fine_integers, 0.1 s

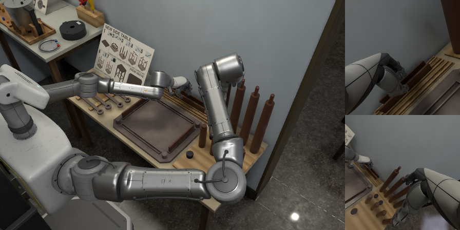R 654 -347 451, 0 0 -100, 97 23 0, 104, tips 9 -10 133, 25 112 135, 7 113 135, -11 113 131. L 837 -20 109, 21 -5 -98, -94 26 -22, 24, tips 15 -30 134, 25 -71 135, 7 -71 135, -12 -72 131. Base. Camera -103 -698 1218, 52 42 -74, 63 -78 0
65397,-34722,45139,-19509,-24596,4,10370,876,-998,13307,2490,11225,13492,653,11268,13534,-1139,11308,13135,83736,-1988,10865,-18171,23766,-2582,2443,1519,-3019,13435,2488,-7089,13529,677,-7076,13515,-1187,-7152,13092,0,0,0

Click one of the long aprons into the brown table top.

65403,-34716,45129,-19504,-24596,-2,10370,877,-993,13308,2491,11221,13493,655,11266,13535,-1140,11305,13136,86253,-256,9991,-19988,21921,-2671,2448,1546,-2994,13430,2489,-7104,13532,675,-7135,13516,-1185,-7189,13089,2,3,0
